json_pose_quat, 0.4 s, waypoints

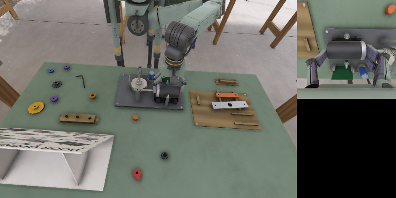R 617 85 921, 0 0 -100, -18 -98 0, 100. Base. Camera 1026 -79 1411, -59 12 -80, 14 99 4
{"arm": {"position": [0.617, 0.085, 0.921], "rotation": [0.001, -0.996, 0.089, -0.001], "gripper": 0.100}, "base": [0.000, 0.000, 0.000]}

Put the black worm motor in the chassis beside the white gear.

{"arm": {"position": [0.617, 0.083, 0.919], "gripper": 0.089}}
